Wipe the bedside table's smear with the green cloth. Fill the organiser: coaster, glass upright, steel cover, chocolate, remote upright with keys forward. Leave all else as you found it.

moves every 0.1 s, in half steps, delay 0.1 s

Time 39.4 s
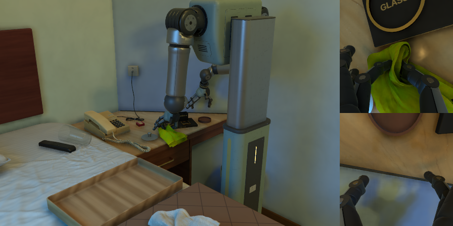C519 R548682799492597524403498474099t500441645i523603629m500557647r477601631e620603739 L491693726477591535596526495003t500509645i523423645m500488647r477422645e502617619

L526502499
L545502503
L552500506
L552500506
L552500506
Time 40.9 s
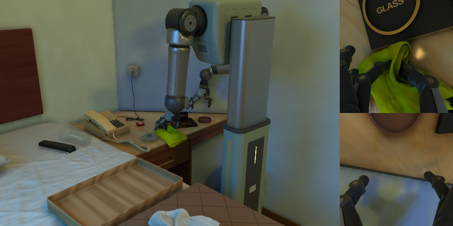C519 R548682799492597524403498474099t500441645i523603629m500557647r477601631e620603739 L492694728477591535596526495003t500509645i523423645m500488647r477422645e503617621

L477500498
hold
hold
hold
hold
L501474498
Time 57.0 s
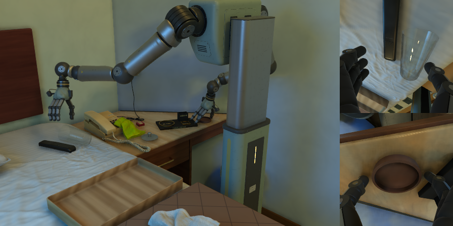C519 R553695775483597519422499437099t500441645i523603629m500557647r477600631e635601733 L366646652500596470540527587102t500561645i523440646m500441647r477441647e446587635

R503496500t500505500m500495500
Rm500495500
R501498498m500495500
Rt500501500m500495500
Rt500502500m500495500
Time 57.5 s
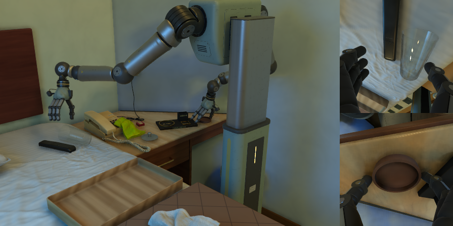C519 R553695775483597519422499437086t500446645i523603629m500550647r477600631e635601733 L366646652500596470540527587102t500561645i523440646m500441647r477441647e446587634

Rt500503500m500495500
Rt500504500m500495500
Rt500501500m500499500
Rt500504500i500498501m500494500r500502498
Rt500507500i500495504m500488499r500499501
Rt500509500i500494505m500485499r500495504
Ri500494505r500493505
Rt500512500i500494505m500485499r500493505
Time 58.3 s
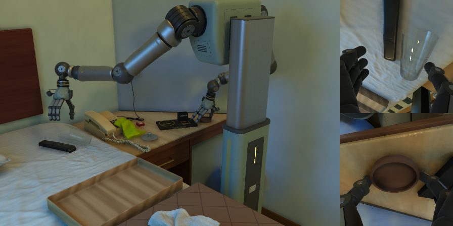C519 R553695775483597519422498437079t500448645i523599632m500545646r477597634e635601733 L366646652500595470540527587102t500561645i523440646m500441647r477441647e446587634

R503490500i500494505r500493505
R504472501i500494505r500493504
R500454500t500511500i500493505r500493504
R492444497i500493504r500494503
R474440491i500496503r500494503
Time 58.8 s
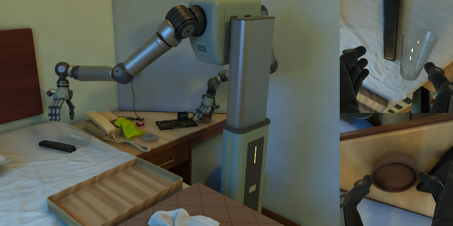C519 R553688774483597519422498437079t500448645i523591639m500545646r477586641e637600733 L366646652500595470540527587102t500561645i523440646m500441647r477441647e446587634

R450440483i500495503r500494503e458522496
R429442475i500495503r500494503
R417454471i500498501
R408464469i500499501
R407480468i500499501
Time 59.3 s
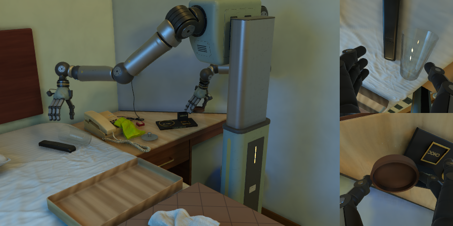C519 R536674769482597519422498437079t500448645i523585642m500545646r477579645e620607732 L366646652500595470540527587102t500561645i523440646m500441647r477441647e446587634

R407492468i500499500
R405498467i500503498
R403500466
R407508468i500499500m500484499
R413520470i500498501
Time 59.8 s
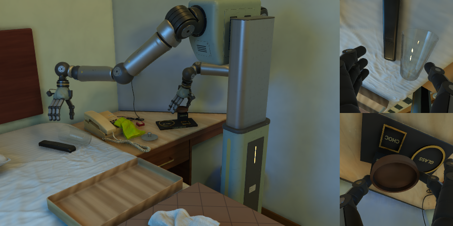C519 R509672760483597519422499437079t500449645i523587641m500545646r477578645e597609732 L366646652500596470540527587102t500561645i523440646m500441647r477441647e446587634

R425536474
R441544479i500497501
R461540486
R480532493
R494528495i500496502
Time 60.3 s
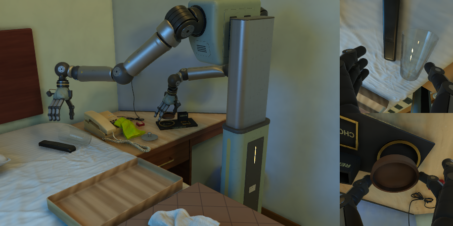C519 R492682755483597519422499437078t500449645i523582643m500545647r477578645e585605735 L365646652500596470540527587102t500561645i523440646m500441647r477441647e446587634

R501522498
R503512500
hold
hold
hold
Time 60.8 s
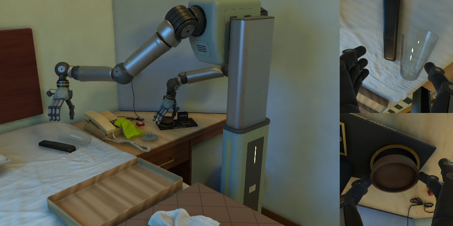C519 R492687754483597519422498437079t500448645i523578645m500545647r477578645e584605735 L366646652500596470540527587102t500561645i523440646m500441647r477441647e446587634

hold
hold
R504498501
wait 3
R501502496
R502508494
R501510496
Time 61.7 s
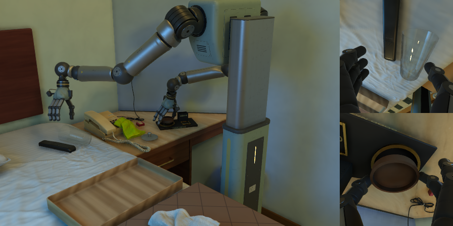C519 R492687754483597519422498437079t500448645i523578645m500545647r477578645e585605735 L366646652500596470540527587102t500561645i523440646m500441647r477441647e446587634

R502510497
hold
hold
hold
R503504500
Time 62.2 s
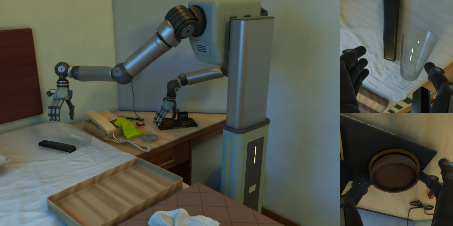C519 R492689754483597519422498437079t500448645i523578645m500545647r477578645e584605735 L366646652500596470540527587102t500561645i523440646m500441647r477441647e446587634

R503510500t500508500m500489499
R503508500t500503500m500496500
Rt500499500m500501500
hold
Rt500499500
Rt500498500m500501500
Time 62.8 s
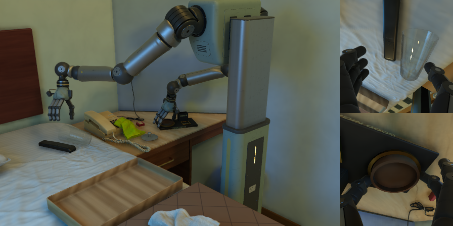C519 R492691753483597519422499437082t500447645i523578645m500547647r477578645e584605735 L366646652500596470540527587102t500561645i523440646m500441647r477441647e446587634

Rm500501500
Rm500500501
Rt500498501m500499500
Rm500499500
hold
hold
